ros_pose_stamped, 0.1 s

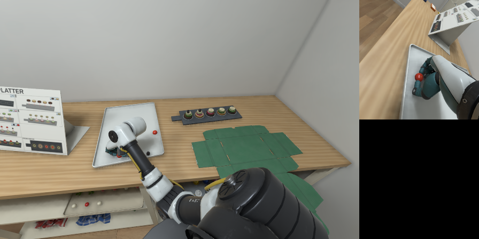R 529 -153 -1, 0 0 -100, 79 62 0, 12, tips 17 26 106, 18 63 107, 7 44 73, -10 40 65, -21 39 59. Base. Head -46 40. Camera 71 -64 586, 50 -55 -67, -72 -69 3
pose: {position: {x: 0.5293, y: -0.1533, z: -0.0006}, orientation: {x: 0.438, y: 0.899, z: 0.001, w: 0.000}}
gripper: {position: 0.0124}
thumb: {thumb_x: 0.0172, thumb_y: 0.0261, thumb_z: 0.1063}
index: {index_x: 0.0178, index_y: 0.0634, index_z: 0.1073}
middle: {middle_x: 0.0065, middle_y: 0.0436, middle_z: 0.0732}
ring: {ring_x: -0.0096, ring_y: 0.0404, ring_z: 0.0651}
little: {little_x: -0.0211, little_y: 0.0391, little_z: 0.0588}
base: {forward: 0.0000, left: 0.0000, turn_left: 0.000}
head: {pan: -0.809, tilt: 0.701}

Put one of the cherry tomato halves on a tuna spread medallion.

pose: {position: {x: 0.5288, y: -0.1535, z: -0.0017}, orientation: {x: 0.438, y: 0.899, z: 0.000, w: 0.000}}
gripper: {position: 0.0000}
thumb: {thumb_x: 0.0172, thumb_y: 0.0311, thumb_z: 0.1043}
index: {index_x: 0.0188, index_y: 0.0584, index_z: 0.1053}
middle: {middle_x: 0.0065, middle_y: 0.0436, middle_z: 0.0708}
ring: {ring_x: -0.0096, ring_y: 0.0404, ring_z: 0.0626}
little: {little_x: -0.0201, little_y: 0.0391, little_z: 0.0558}
base: {forward: -0.0001, left: -0.0001, turn_left: 0.000}
